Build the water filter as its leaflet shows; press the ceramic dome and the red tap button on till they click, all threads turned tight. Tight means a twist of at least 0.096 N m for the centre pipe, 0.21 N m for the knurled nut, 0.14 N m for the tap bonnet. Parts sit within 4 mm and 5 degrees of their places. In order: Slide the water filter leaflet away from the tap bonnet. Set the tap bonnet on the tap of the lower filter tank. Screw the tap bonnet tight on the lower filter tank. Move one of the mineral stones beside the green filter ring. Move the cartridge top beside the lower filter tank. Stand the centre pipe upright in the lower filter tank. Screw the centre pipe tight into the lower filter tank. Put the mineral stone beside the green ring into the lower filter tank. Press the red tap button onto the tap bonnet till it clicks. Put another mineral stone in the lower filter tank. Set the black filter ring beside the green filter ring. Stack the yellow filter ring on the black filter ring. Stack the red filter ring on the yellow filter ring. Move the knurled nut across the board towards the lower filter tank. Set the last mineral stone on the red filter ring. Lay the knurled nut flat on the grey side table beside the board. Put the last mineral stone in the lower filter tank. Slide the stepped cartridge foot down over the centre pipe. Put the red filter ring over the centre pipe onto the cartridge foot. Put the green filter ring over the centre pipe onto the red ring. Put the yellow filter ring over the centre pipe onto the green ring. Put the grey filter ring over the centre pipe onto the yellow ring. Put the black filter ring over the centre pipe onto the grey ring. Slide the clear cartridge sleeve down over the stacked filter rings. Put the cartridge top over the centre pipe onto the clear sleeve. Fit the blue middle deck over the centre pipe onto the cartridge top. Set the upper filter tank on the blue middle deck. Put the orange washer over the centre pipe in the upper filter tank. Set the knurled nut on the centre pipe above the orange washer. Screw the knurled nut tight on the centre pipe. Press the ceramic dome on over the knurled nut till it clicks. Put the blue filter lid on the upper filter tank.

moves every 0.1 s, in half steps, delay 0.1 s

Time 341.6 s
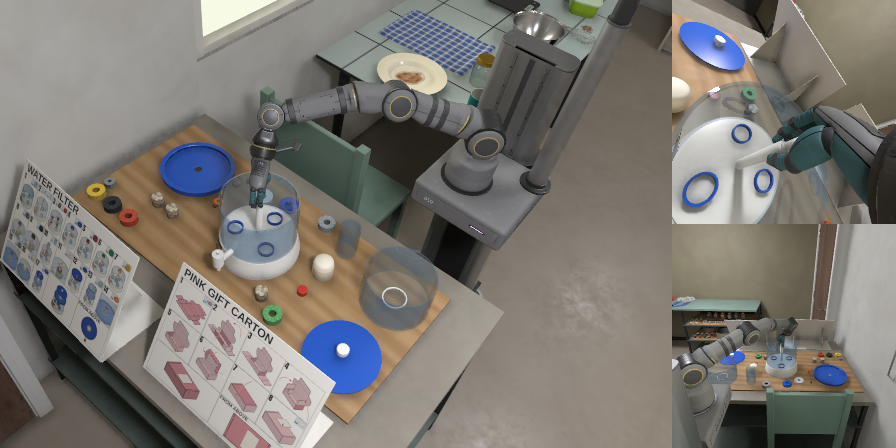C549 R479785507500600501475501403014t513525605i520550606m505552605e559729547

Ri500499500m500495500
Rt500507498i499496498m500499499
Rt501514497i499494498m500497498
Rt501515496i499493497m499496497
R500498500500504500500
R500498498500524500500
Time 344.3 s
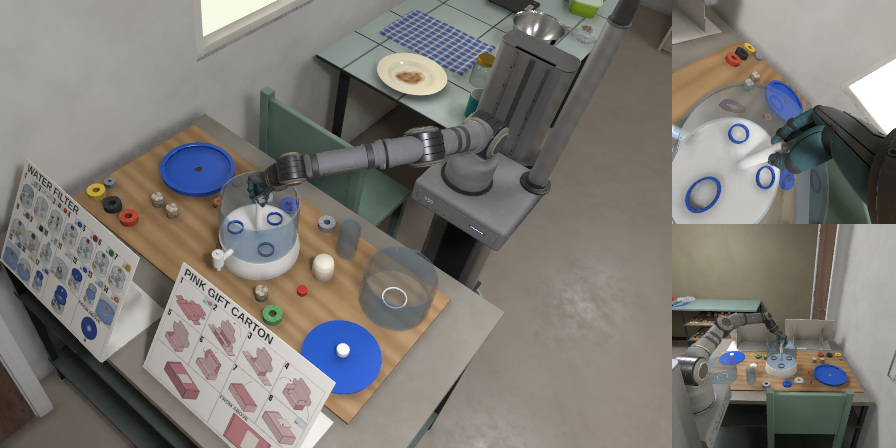C549 R478786507500600499437501578010t511526605i521547605m505549605e572731509

Rt500499500i500501500m500501500
R500500500500494500500t500499500i500501500m500502500
R500500500500474500500t500499500i500502500m500503500
R500500500498448500500t500498500i500503500m500503500
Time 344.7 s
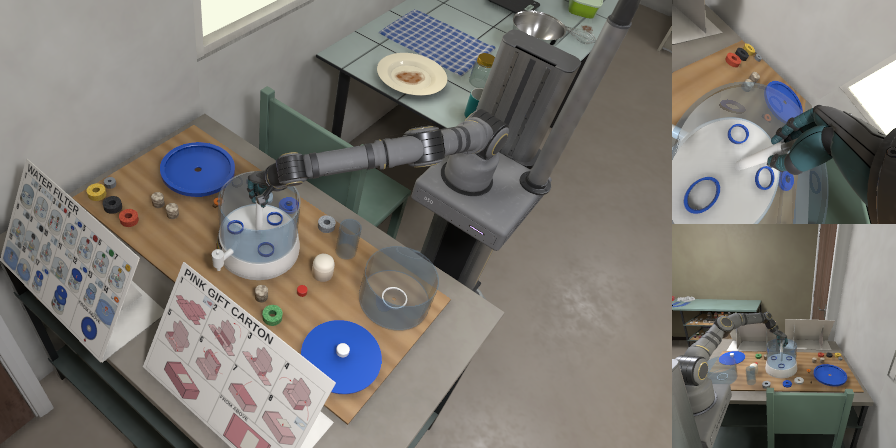C549 R478785508500600500437500577014t511523605i521548606m505551605e573731509

R500500500500416500500t501495499i500509500m500506500
R502500500500394500500t501496499
R502502500500378500500t501498500i499506500
R504502500500370500500t501501500m500502500
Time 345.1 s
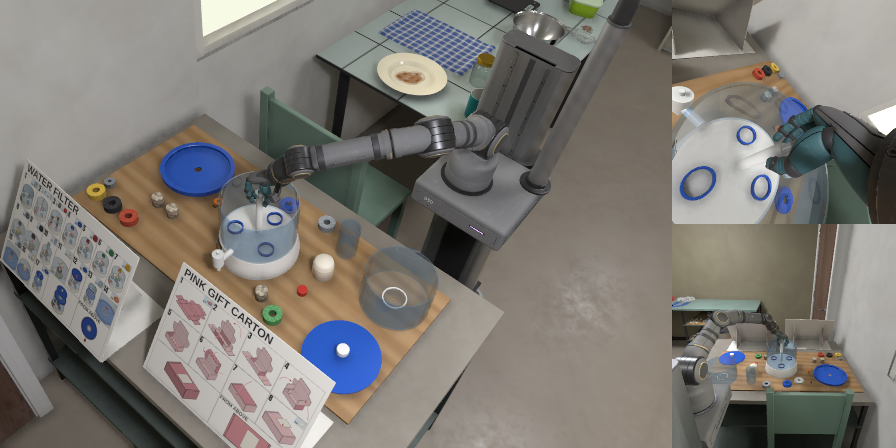C549 R478786508501600499418501557022t512520605i521554606m505555605e577721510

R502500498500368500500
R500494498498366502500
R498490496498366502500
R496486498496366504500
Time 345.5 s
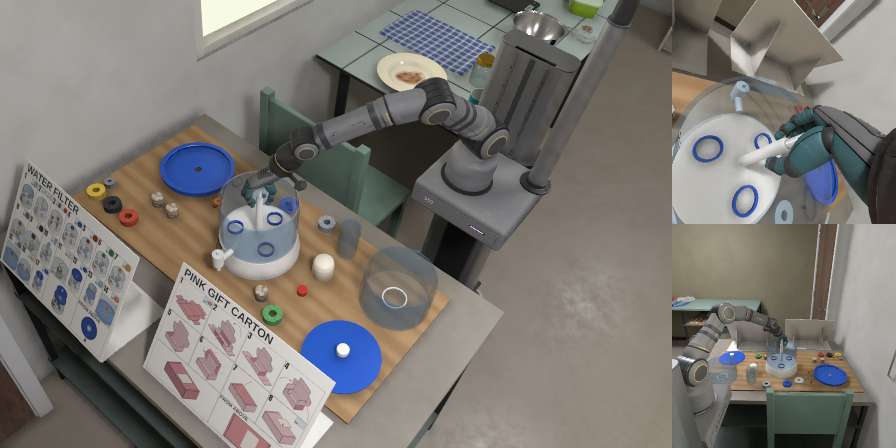C549 R479787507503600501401503483025t512520604i520558606m505558605e574709528

R496486498495366505500
R496488500494370503500
R496492502494384501500
R498496504496404500500
